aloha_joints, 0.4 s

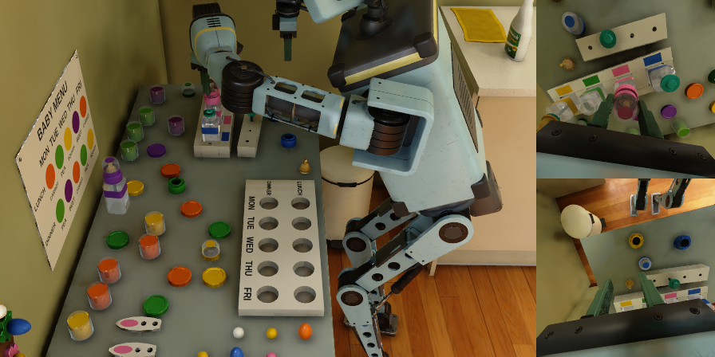R joints 126 54 -74 131 110 -104 69, 360 -219 194, -1 0 -100, -18 98 0, 45. L joints 124 -2 -85 62 -86 98 -137, 548 -52 153, -1 1 -100, 37 93 0, 40. Torso joints 398. Base. Camera 92 1408 1050, 15 -76 -63, -98 -20 0
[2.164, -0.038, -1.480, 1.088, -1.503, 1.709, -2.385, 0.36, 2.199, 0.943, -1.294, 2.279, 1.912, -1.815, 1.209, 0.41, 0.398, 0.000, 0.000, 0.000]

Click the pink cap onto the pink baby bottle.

[2.141, -0.035, -1.493, 1.094, -1.517, 1.688, -2.385, 0.26, 2.198, 0.943, -1.295, 2.276, 1.910, -1.815, 1.205, 0.41, 0.398, 0.000, 0.000, 0.000]
